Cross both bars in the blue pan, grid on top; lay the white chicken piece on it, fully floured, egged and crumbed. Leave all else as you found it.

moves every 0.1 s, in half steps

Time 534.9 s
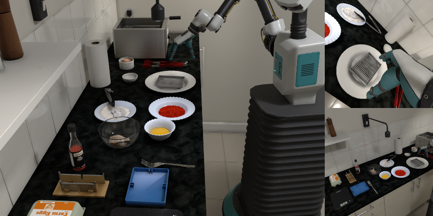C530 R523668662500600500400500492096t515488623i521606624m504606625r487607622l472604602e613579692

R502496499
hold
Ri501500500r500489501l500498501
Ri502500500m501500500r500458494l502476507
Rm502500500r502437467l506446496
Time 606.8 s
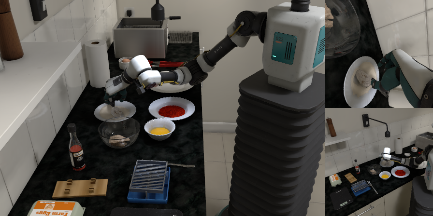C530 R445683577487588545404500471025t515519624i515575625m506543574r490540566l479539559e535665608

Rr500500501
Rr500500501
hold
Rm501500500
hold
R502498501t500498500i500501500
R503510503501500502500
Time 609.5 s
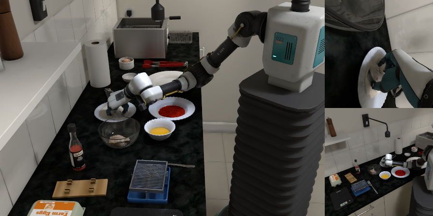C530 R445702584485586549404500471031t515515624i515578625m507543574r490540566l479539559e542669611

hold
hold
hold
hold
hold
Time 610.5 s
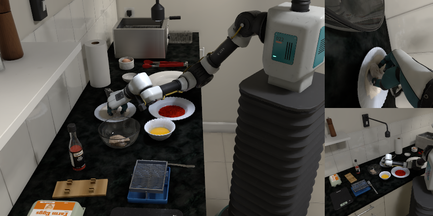C530 R445702584485586549404500471019t514523625i515570626m507543574r490540566l479539559e542669610

Rt501507498i501491498m500500497r500500497
Rm500500497r500500497l500500497
Rt501506499m500500497r500500497
Rm500500497r500500497l500500498
Rm500500497l500501498
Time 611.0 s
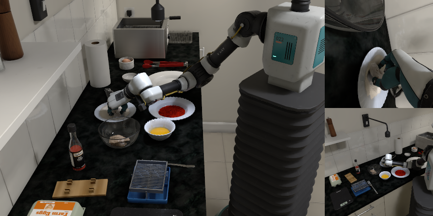C530 R445702584485586549404500471014t514526624i515567625m507543569r490540561l479540556e542669610

Rm500500497r500501498
Rm500501498l500501498
Rr500501499
Rr500501499
hold
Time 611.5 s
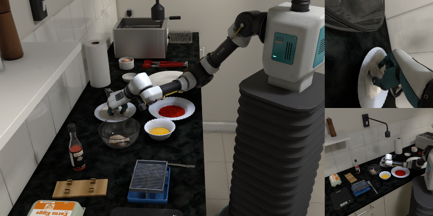C530 R445702584485586549404500471014t514526624i515566625m507544566r490541559l478541553e542669610

hold
hold
hold
R504488493
R505476483
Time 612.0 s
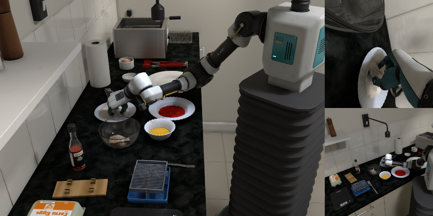C530 R445701583485586549404500471014t515526624i515566625m507544566r490542559l478541553e542669610

R502466465i501495499
R499462454t501504499i501496499l501500501
R496454451496502501500m499500501r500500501
R492448456490502497500
R490452472477500493500
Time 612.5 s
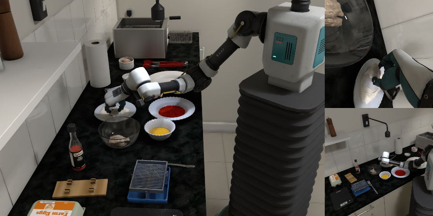C530 R444692573487588545404500472014t516526624i515566625m506544567r490542560l479541554e539669601

R490462486466498490500m500500501
R489474501460500488500
R492482506460500488500
R493486508460500488500
R494488506460500488500
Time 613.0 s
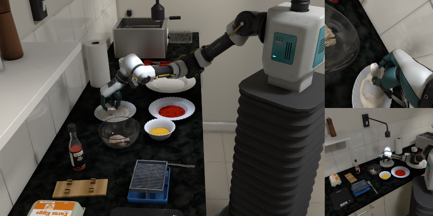C530 R441688572496599514404500472014t516526624i515566625m506544568r490542560l479541554e532659614

R494488506459500490500
R493492508459500490500
R493492508460500488500i500495499
R493494508460500488500t500505499m500500499
R494492506460500488500i501494499r500500499
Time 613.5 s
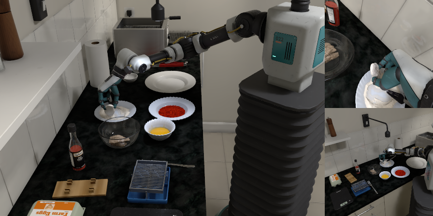C530 R439687573506598480404500472014t516526624i515566625m506544567r490542560l479541554e530644631

R493494508462500488500
R494494506464500489500l500500499
R494496506466500490500t500504499i500496499
R496494505466500490500l500499500
R496494507466500490500m500500501r499500501
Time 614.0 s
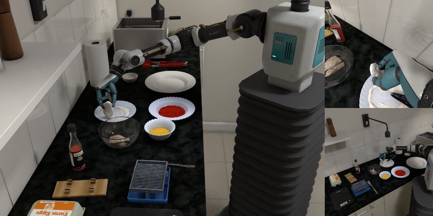C530 R437686573514586451404500472014t515526624i515566625m506544567r490542559l479540554e528635636

R496496505467500490500t500503500l500500501
R496496505467500490500r500500501
R497496503469500491500
R498496501473500492500t500505499
R501496498483500495500
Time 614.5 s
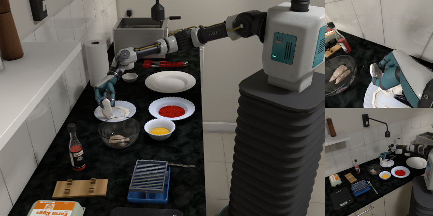C530 R436685574520570431404500472014t515526624i515566625m506544568r490542560l478540554e527635634

hold
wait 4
R504496499
hold
R504494499
hold
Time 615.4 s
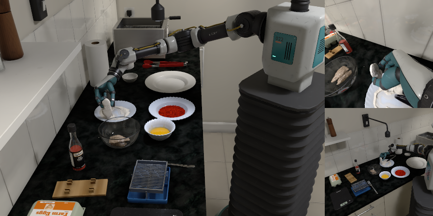C530 R436685574521568430404500472014t515526624i515566625m506544568r490542560l478540554e527636633

hold
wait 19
R503504497508500502500
R504512495515500505500
R501514496523498507500
R498512501531496509500
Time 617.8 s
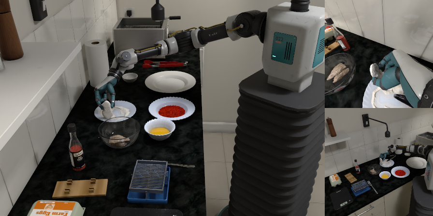C530 R436688574519575436404500471014t515526624i515566625m506544568r490542560l478540554e527637633

R496508507534496512500
R495508511536496513500
R493506515538496514500
R493506515540496514500
R493508515540496514500
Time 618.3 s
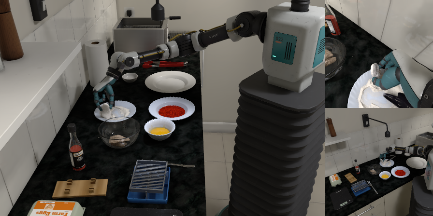C530 R433691578512592463405499468014t515526624i515566625m506544568r490542560l478540554e527641630

R495512515538496514500
R496510513532496512500
R499506510522496509500
R501502504513498504500
hold
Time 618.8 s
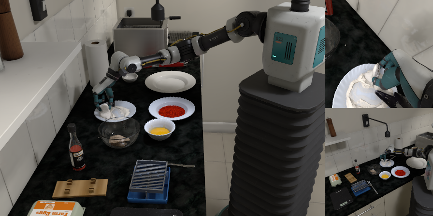C530 R432693582505599486406500465014t515526624i515566625m506544568r490542560l478540554e528646626

hold
hold
hold
hold
hold
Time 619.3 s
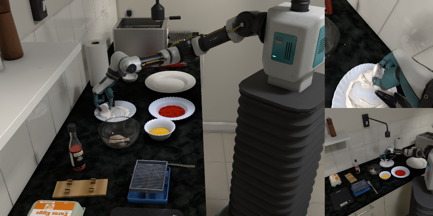C530 R432694582505599487406500465014t515526624i515566625m506544568r490542560l478540554e528646626

hold
hold
hold
hold
hold
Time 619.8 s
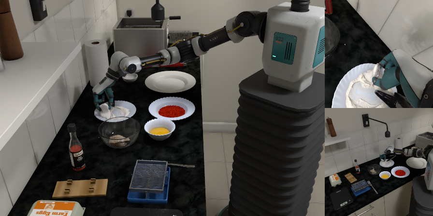C530 R432694582505599487406500465014t515526624i515566625m506544568r490542560l478540554e528646626

hold
hold
hold
hold
hold
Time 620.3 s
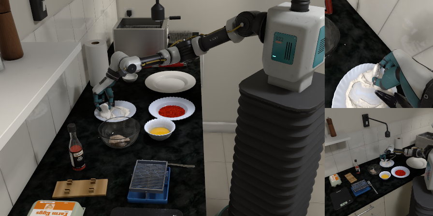C530 R432694582505599487406500465014t515526624i515566625m506544568r490542560l478540554e528646626

hold
hold
hold
hold
hold
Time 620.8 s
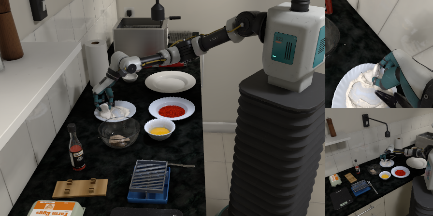C530 R432694582505599487406500465014t515526624i515566625m506544568r490542560l478540554e528646626

hold
Rt501500500i501500500m500500502r500499501l501500501
Rt500494500i500507500m500501503r500500502l501499503
Rt500490500i500511500m500501504r500501503l500499504
Rt500491500i499510500m500501503r500501503l500499504
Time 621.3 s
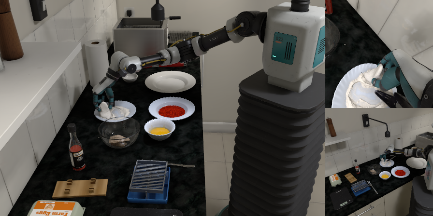C530 R432694582505599487406500465023t515520624i515573625m506544571r490542563l479539557e528646626

Rm500499504r500500502l500500502
Rt500498500i500502500
Rr500499501
hold
hold
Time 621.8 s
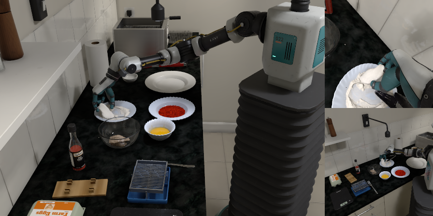C530 R432694582505599487406500465031t515515624i515579625m506543574r490541565l479539559e528646626

R502494499r500499501
R503492497
R503490497
R503490497
R503488497
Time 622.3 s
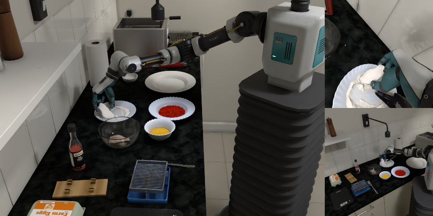C530 R432693581505599487406500465031t515515624i515579625m506543574r490540566l479539559e528646626

R503486497
R503484497
R504488499
hold
hold
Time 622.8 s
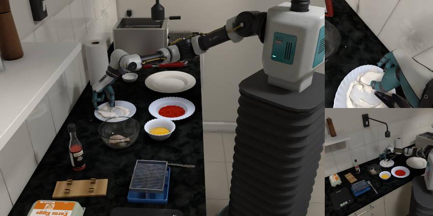C530 R432691581505599487406500465031t515515624i515579625m506543574r490540566l479539559e528645627

hold
hold
hold
hold
R502498499505496506500t500504500i500497500
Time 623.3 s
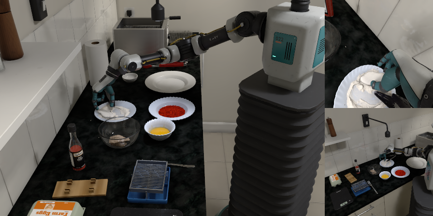C530 R432691581505599487406500465031t515515624i515579625m506543574r490540566l479539559e528645627

R501500498512490510500t500503500m500500499
R501504498523482515500t500506500i500494500m500500497r500500497l500500498
R500506500530476519500t500501500i500498500m499500500r499500500l501500500
R500508500535472523500t500506499i500494499m500500499r500500499l500500499
R500510500534470525500t501500500i499500500m500500502r500500501l500500501
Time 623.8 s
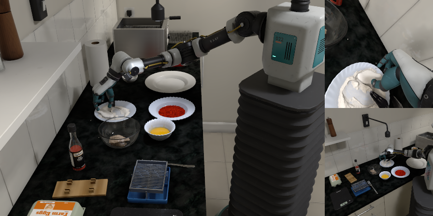C530 R431693582493600506413496450023t515520624i515573625m506543573r490540565l479539559e529648625

R500512500533472523500t500499500i500501500r500500501
R501514502527476521500
R501518504519484514500
R503522505
R502522507504498501500
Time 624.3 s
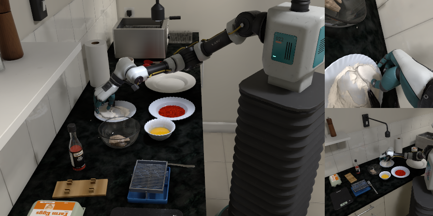C530 R430697583476595522424496435024t515520624i515574625m506543574r490540566l478539559e532653623

R503520505
hold
R502502501
hold
hold
